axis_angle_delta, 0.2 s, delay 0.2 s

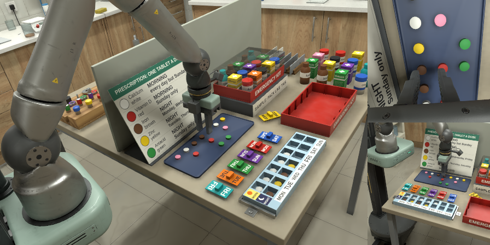R 506 -12 866, 0 0 -100, 20 -98 0, 28. Camera 1 -662 1412, 47 71 -53, 78 -61 -13

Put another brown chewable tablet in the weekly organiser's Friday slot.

position: -0.5 1.2 -0.7; rotation: 0.71 0.70 -0.07 0.4
